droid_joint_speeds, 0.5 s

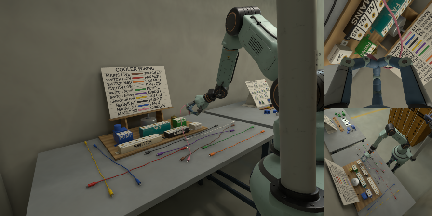R joints 25 36 114 124 42 -155, 601 -142 973, 82 21 -53, 51 15 84, 0, tips 0 -8 130, 8 1 134, -8 1 134. Torso joints 299. Base. Camera -175 567 1227, 82 -53 -22, -55 -83 -6

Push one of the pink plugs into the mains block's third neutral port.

[-0.17, 0.27, -0.26, 0.36, -0.02, -0.14, 0.97, 0.000, 0.000, 0.000, 0.000, 0.000, 0.000, 0.000, 0.000, 0.000, 0.000, 0.000, 0.000, 0.000]
